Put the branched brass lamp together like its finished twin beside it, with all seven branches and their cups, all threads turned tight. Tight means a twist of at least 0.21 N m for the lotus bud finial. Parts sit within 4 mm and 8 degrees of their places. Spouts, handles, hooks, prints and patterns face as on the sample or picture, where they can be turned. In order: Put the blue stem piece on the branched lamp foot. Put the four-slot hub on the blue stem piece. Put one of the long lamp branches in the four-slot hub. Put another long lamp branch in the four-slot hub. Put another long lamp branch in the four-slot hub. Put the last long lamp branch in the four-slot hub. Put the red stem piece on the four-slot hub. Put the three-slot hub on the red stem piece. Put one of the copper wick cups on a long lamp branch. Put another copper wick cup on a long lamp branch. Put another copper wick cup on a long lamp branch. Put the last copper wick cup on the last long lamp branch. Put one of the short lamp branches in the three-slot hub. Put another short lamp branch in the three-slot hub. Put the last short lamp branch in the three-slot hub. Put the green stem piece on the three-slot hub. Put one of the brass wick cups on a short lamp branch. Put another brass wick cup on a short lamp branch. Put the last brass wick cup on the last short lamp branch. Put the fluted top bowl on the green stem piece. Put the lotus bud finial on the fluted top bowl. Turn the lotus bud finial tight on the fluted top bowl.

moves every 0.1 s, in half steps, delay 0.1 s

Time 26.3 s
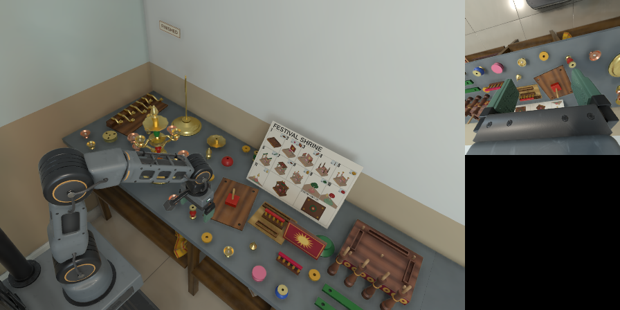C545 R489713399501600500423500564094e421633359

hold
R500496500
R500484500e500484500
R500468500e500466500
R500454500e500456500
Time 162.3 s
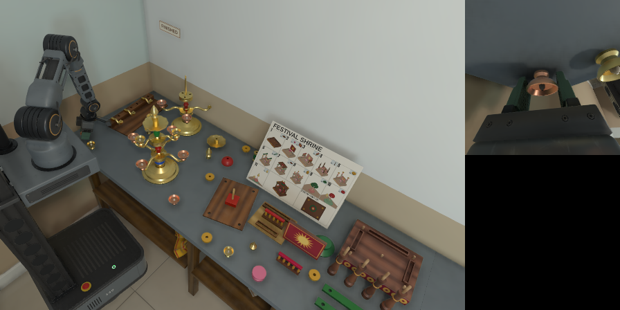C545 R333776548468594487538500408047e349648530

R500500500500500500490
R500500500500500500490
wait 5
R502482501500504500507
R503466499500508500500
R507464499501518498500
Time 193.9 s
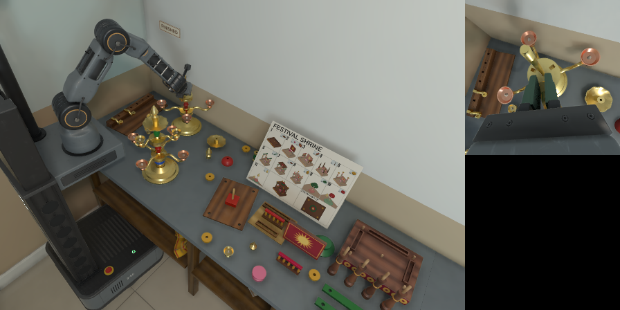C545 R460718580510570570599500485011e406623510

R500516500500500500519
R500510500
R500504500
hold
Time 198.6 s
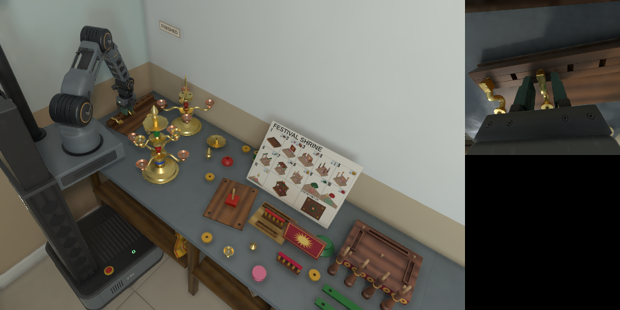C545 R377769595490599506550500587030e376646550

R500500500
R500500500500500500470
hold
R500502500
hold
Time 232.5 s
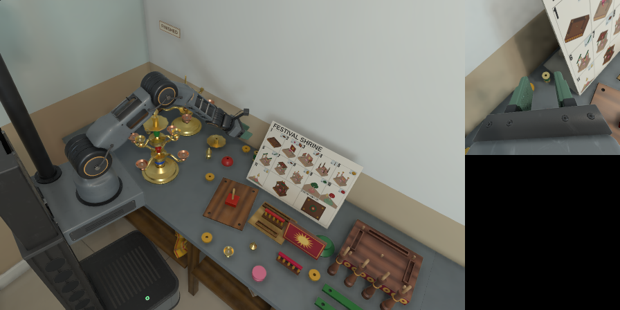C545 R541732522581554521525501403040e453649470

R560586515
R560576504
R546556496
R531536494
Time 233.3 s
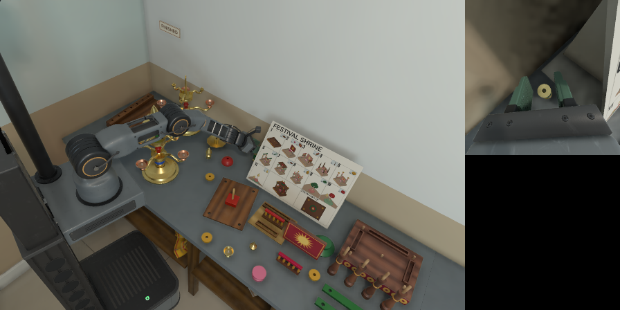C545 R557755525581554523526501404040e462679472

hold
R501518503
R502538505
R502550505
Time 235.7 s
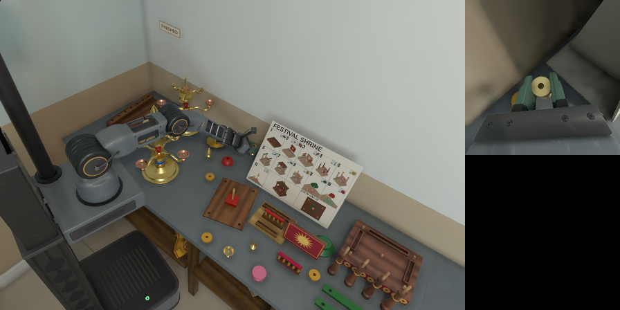C545 R551758529581554525529500404026e461681474

R422430541500494500500
R419432542500494500500
R418434544500494500500
R419432542500494500500
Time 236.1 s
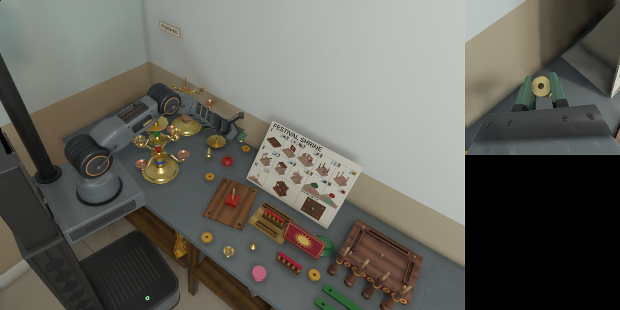C545 R534744538580553528533501406026e453662478

R418434541500494500500
R417434543500494500500
R416436544500492500500
R416436544501492498500
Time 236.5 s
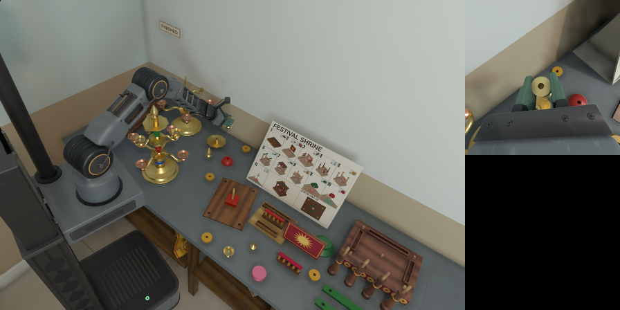C545 R517730546578553532538501407026e442648479

R417438543501492498500
R416438544500492500500
R416438544500492500500
R416438544500492500500
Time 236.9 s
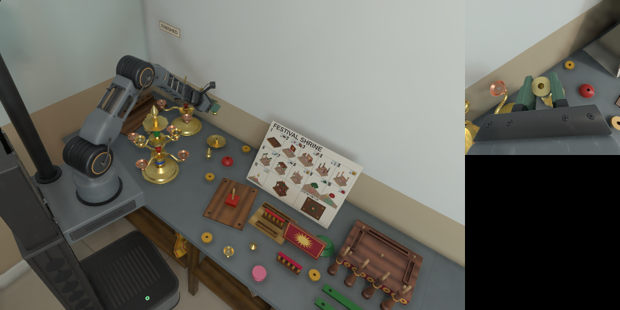C545 R501719554577553536542501409026e431638479

R417440543499490502500
R417438543499490502500
R417438543500490500500
R417438543500488500500
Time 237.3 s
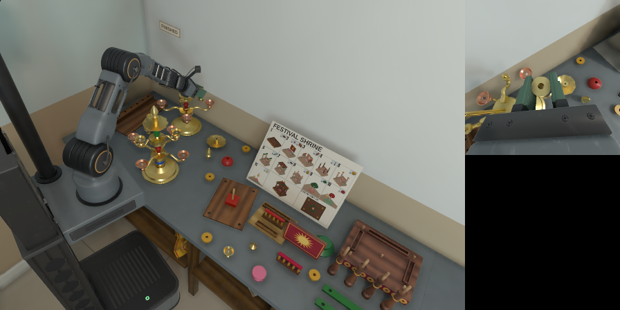C545 R481704564573554542549501413026e421631478

R417438543500488500500
R417438543500488500500
R420442540500488500500
R428446535500490500500
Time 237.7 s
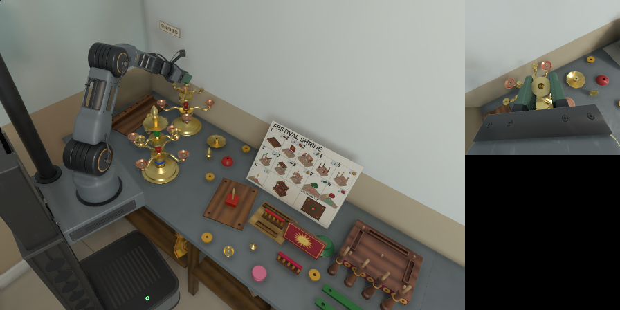C545 R465693572570554547555500417026e413626476

R446460527500492500500
R464474519
R483486509500498500500
hold
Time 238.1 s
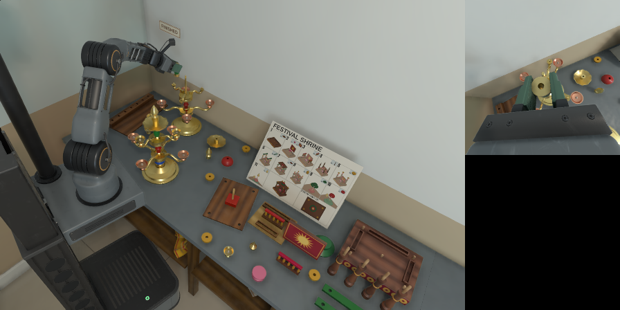C545 R452684578567554551560500420026e408625475

hold
hold
hold
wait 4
R518502512
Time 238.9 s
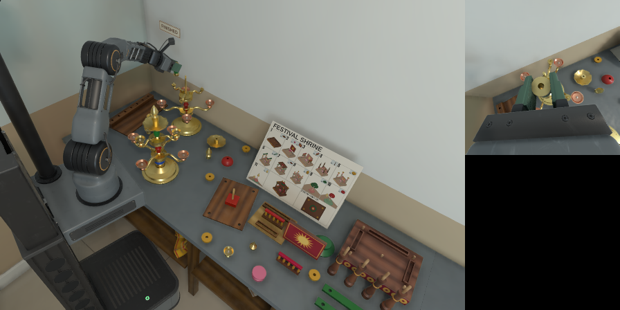C545 R452683578567554551560500420026e407625475

R537504528
R548508536502500501500
R546510533
R528512520
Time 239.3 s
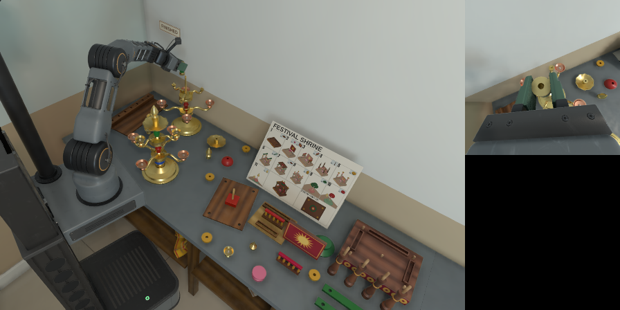C545 R459685584567554551560501420026e410629479

R511516509
R502518501
R499522497
R499538497
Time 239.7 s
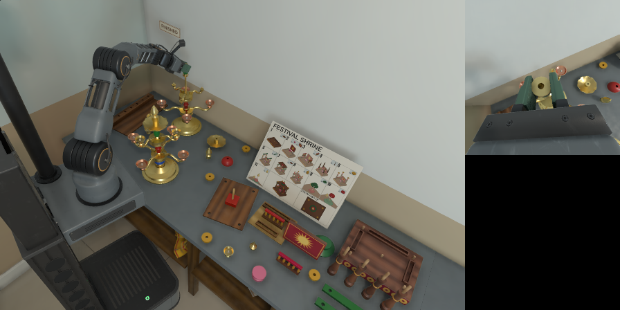C545 R462688585567554552560501420026e412633482

R500556500
R500578500
R498590499
R498584499
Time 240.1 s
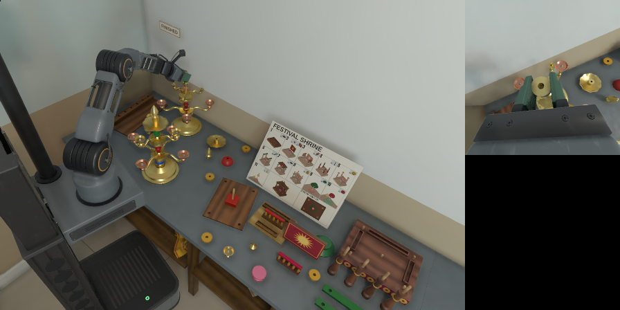C545 R462702586567554552561501420026e413637485

R498568499
R499544497
R499526497499500502515
R499512497
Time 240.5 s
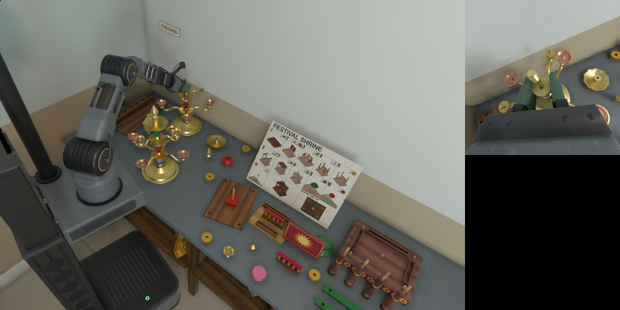C545 R462715586567554552561501420026e414643490

hold
hold
R500498500
hold
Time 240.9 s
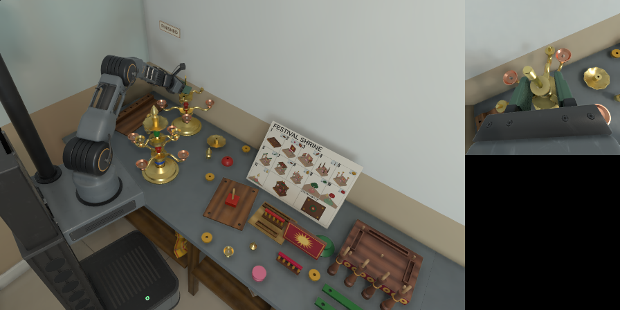C545 R462716585566554551560501420041e414644490

hold
hold
R491484492
R481470485
R474464481
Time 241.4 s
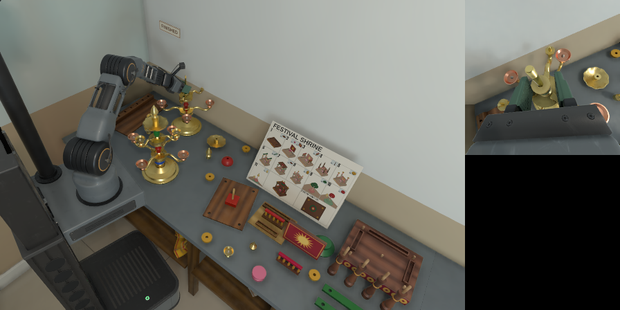C545 R461714585566554551561501420041e414643489

R471474479499500502500
R457492471495500504500
R441510462493500508500
R426526456492500509500
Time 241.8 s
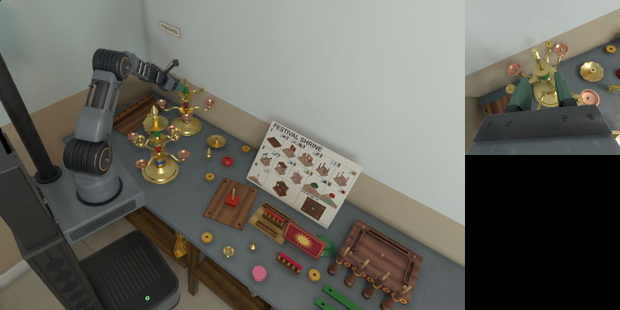C545 R453710579565557550561501421041e410636485

R419538452491502511512
R419548452490504513500
R422558454489508515500
R428570460488510518500
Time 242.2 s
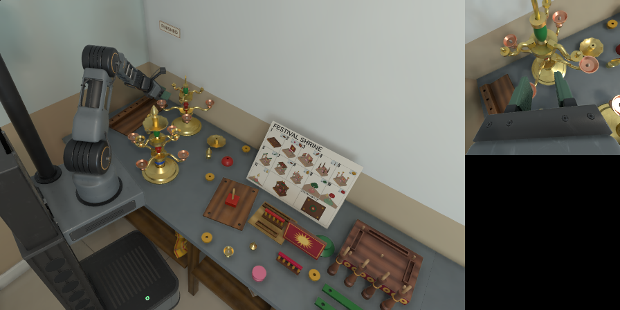C545 R436719569561565546559501419041e404632482

R433582467486512522500
R442590477484512525500
R451596486483512527500
R458600497483514530500
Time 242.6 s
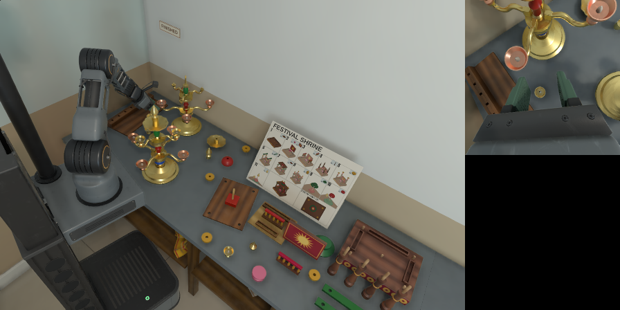C545 R424734563554577535553501415049e399636486

R465600506484514528500
R471594511488514525500
R477586512491514520500
R484564512494512515500
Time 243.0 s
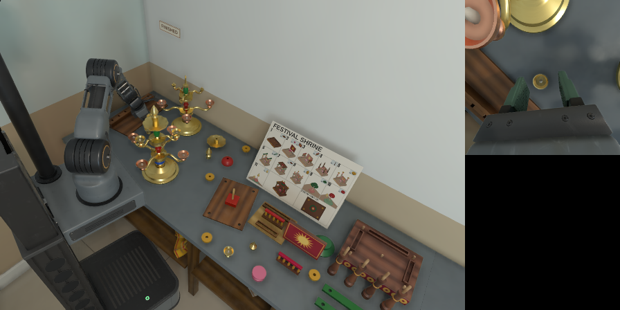C545 R416755564541589520544501410053e398650495

R491542509497508510500
R495518504
R498506499499500502500
R500500500
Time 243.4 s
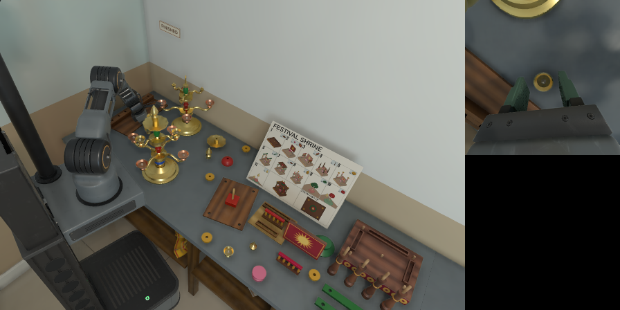C545 R413765566535593515538501407053e398659498

hold
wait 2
R500512500
R499528502
R499538502
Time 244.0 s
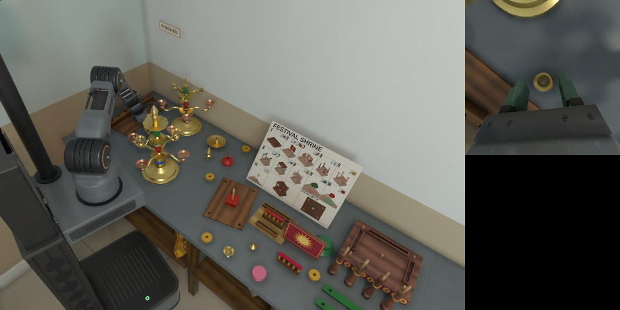C545 R413766566534593515538501408053e398660499

R500538500
R500530500
R500522500
R500512500
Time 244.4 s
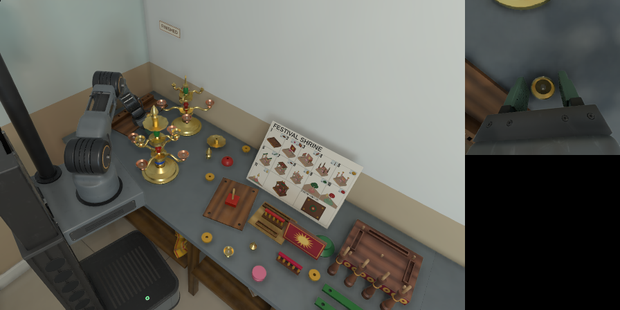C545 R413774566535593515538500408053e398666500

hold
hold
R500500500500502500460
R500500500500502500460
R500502500500500500460
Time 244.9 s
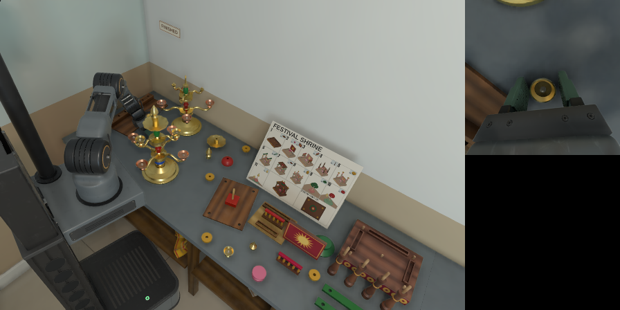C545 R413775566535593515538501408053e398667501

hold
hold
R500500500500500500460
R500500500500500500490
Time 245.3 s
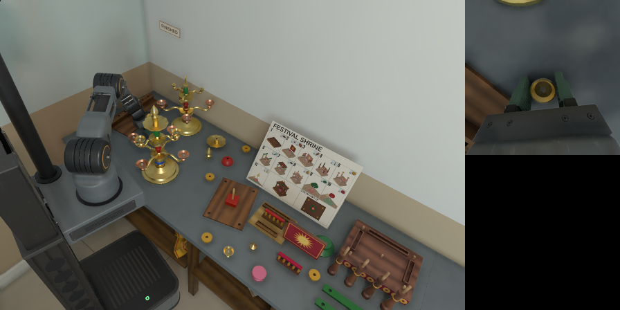C545 R413775566535593515538501407040e398668501

R501500498500500500490
R501500498500500500490
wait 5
R500480500500500500507
R502456497
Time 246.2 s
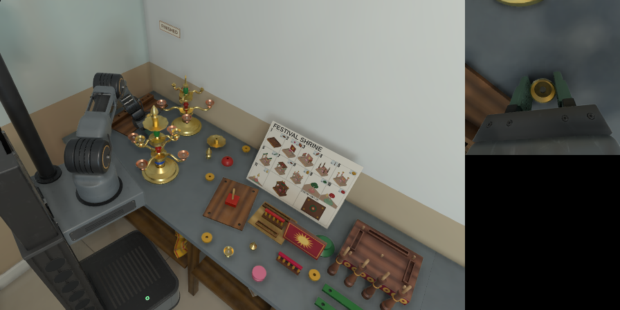C545 R413775566535593515538501407039e398667501

R508432491
R515422481
R524410477
R530404475
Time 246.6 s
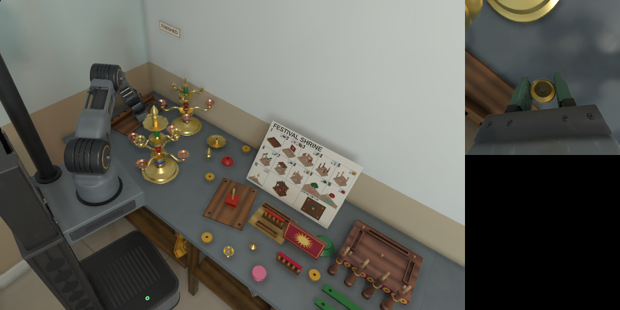C545 R416761563535593515538501407039e399656497

R534402480
R541404484
R548408492
R554410498
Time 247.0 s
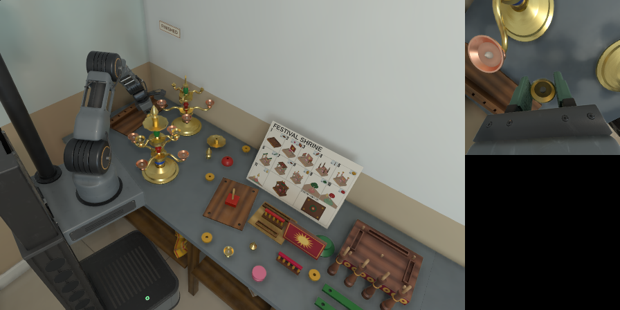C545 R423740559534593515538501407039e403640489

R556412502
R561412502
R565418502
R571426503501500498500
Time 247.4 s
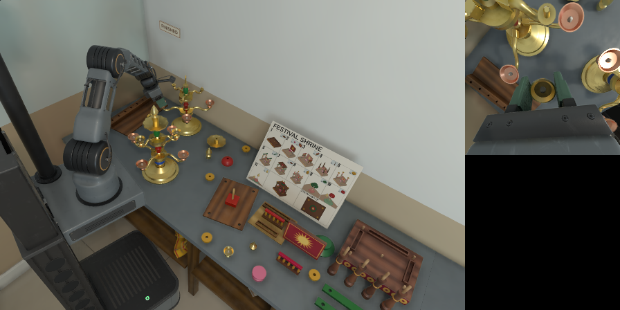C545 R436721559534593515538501407039e408631482

R577446509
R578466512500500500500
R563486510
R542496507
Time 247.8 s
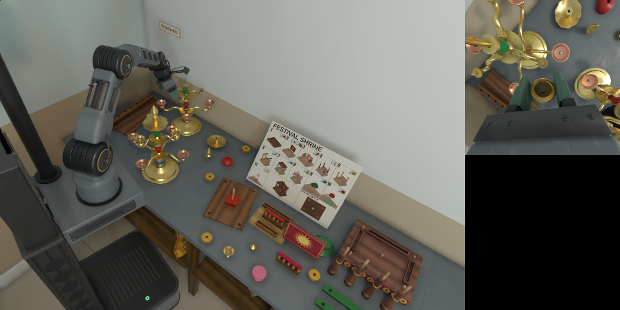C545 R452711561535593515538501407039e414630479

R519500504
R506500501
hold
hold
hold
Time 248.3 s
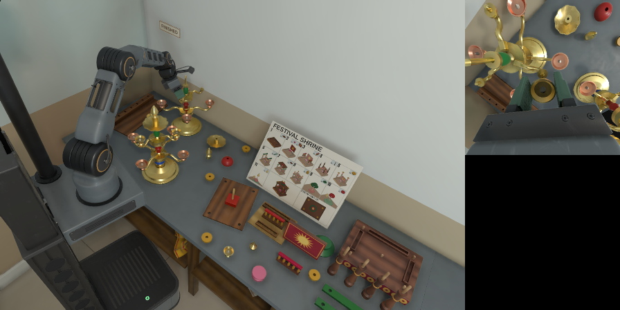C545 R456711562535593515538501407039e417632480

R514506508
R525514512
R522520510
R509520505
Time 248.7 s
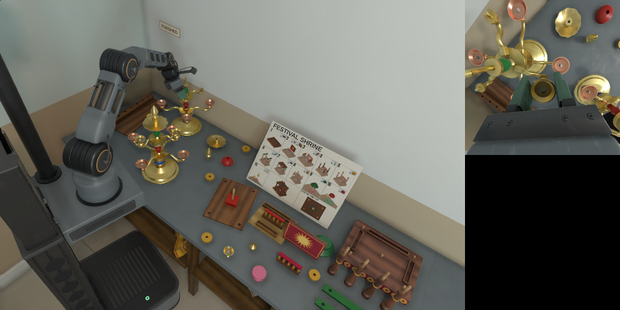C545 R458712563535593515538501407039e418634481

R500520500
R500518500500500500513
R500512500
hold
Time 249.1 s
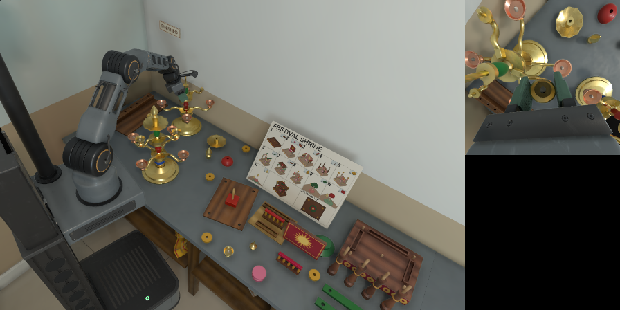C545 R459717564535593515538501407039e419636483

hold
hold
hold
hold
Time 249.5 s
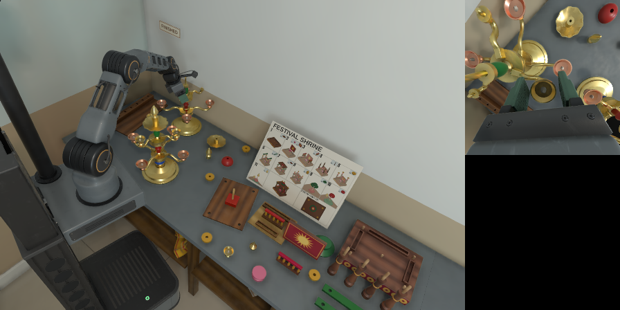C545 R459717564535593515538501407052e419636483

hold
R500478500
R501458498500502500500
R504446489500508500500
R508450473500516500500
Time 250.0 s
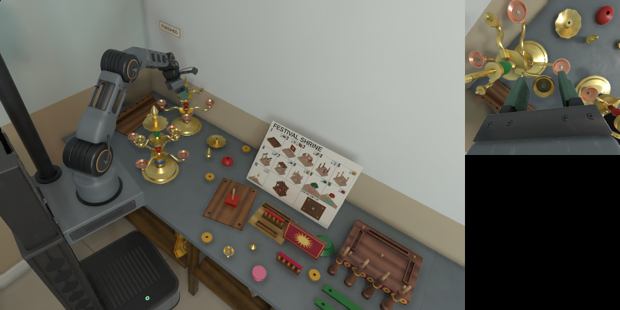C545 R459711564535593515537501407052e419634482

R520458444501526498500
R528470417501532498500
R533480399499536497500
R536490394499538497500
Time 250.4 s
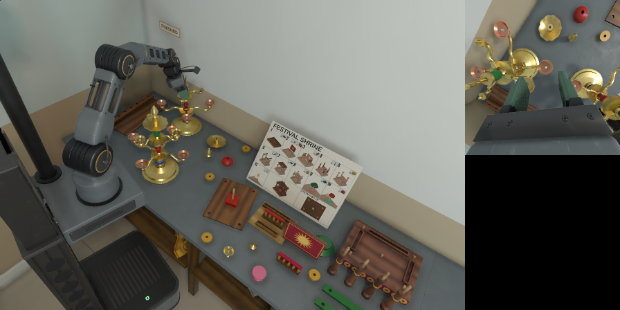C545 R464704550538592508518501402052e418627474

R537498392499540497500
R538504391499540497500
R536510390497540496500
R536514390497538496500
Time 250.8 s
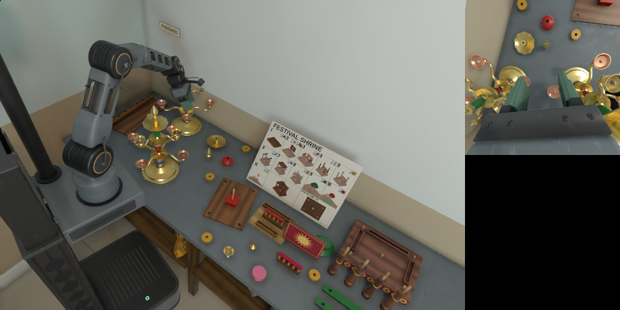C545 R472703528541591497489501401052e419619463

R538520391497538496500
R537526392497540496500
R536530394497540496500
R537534397497540496500
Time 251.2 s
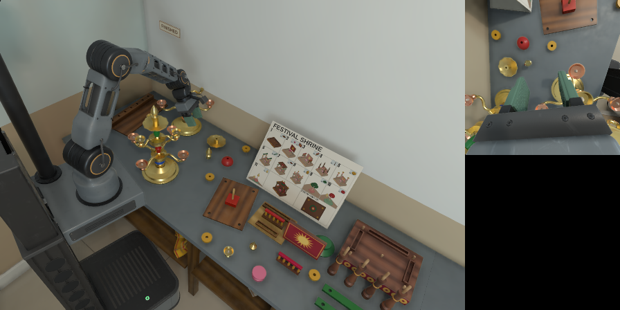C545 R480708505540590484462501408052e421615456

R536536399497540496500
R536540399497538498500
R535544400497538498500
R534546402497538496500
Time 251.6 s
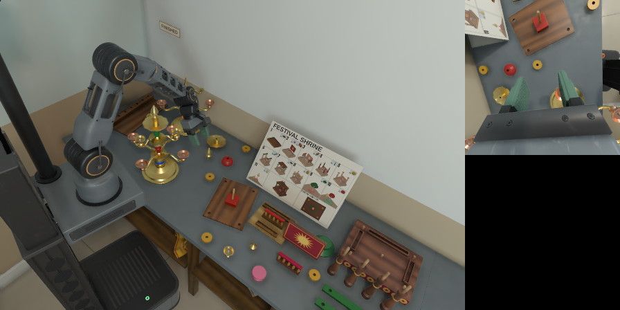C545 R488716483536589472437501422052e426615452

R534546402497538496500
R534546402497540498500
R532548401495540497500
R531546403495538497500
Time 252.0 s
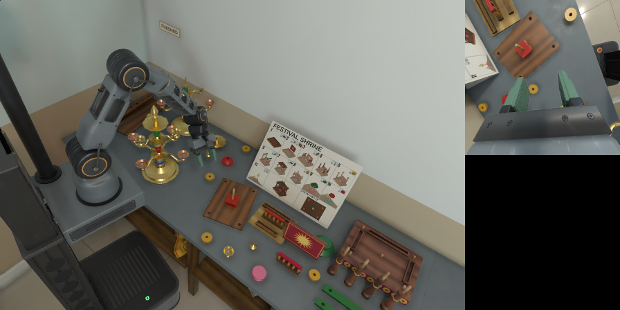C545 R495725465529588463420501440052e435619450

R530544402495538497500
R531544400495538497500
R531544400494538499500
R530544402494538499500
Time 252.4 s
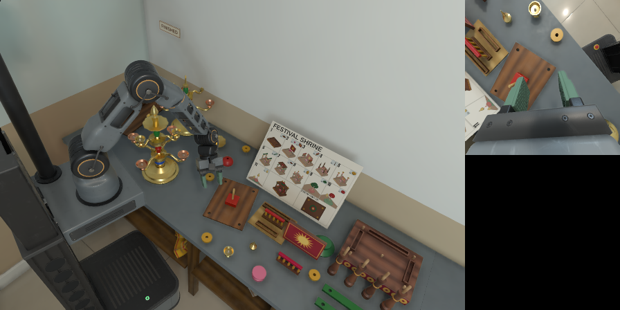C545 R502736441517586452405501469052e446624446

R531544403492538498500
R531544403492538498500
R530546405489536499500
R530548405488536500500
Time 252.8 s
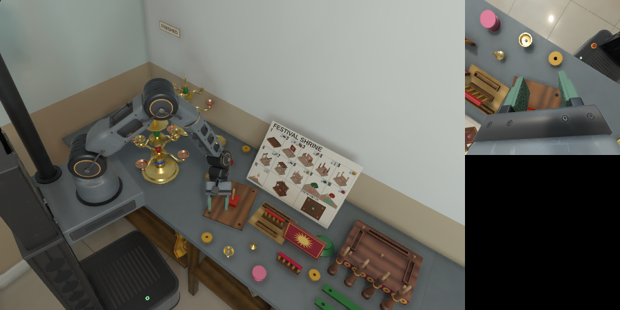C545 R509745420502583445400501497052e458634438

R531550407488536500500
R532552410488536500500
R531552416487534502500
R528550426489532503500
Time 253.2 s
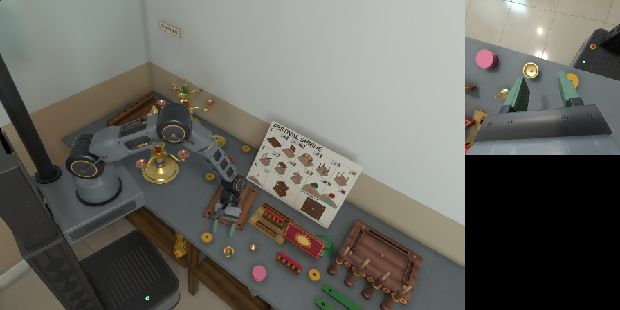C545 R515755403488579440402501520052e470648429

R522540444492524502500
R515528465495514502500
R509514484496506500500
hold
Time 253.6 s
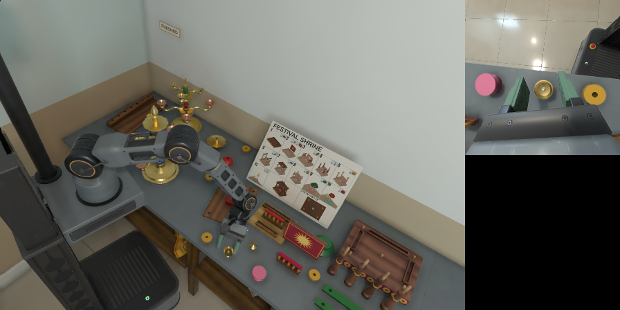C545 R520764390475575438408500538052e475663422

R503500499500500500500
hold
R500500500
hold
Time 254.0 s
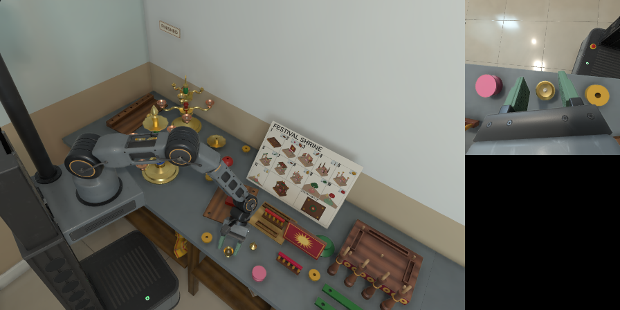C545 R520764390475574438408501539052e476664422

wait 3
R499514502
R501528503
R502536501
R502536501
